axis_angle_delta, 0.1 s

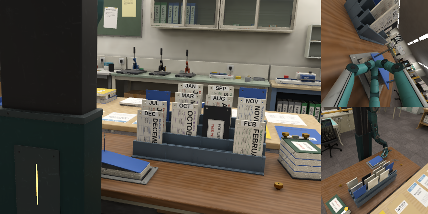R 265 55 56, 42 -89 -17, -79 -45 42, 1, tips 0 -7 152, 9 5 152, -7 4 152. Base. Camera -815 -430 461, 96 21 -19, 23 -97 4

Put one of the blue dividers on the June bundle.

position: 1.3 2.2 2.8; rotation: 0.72 -0.51 -0.47 7.6; gripper: 0.6; thumb: 0.0 -0.5 0.0; index: 0.5 0.3 0.1; middle: -0.4 0.2 0.0
base: 0.0 0.0 0.0
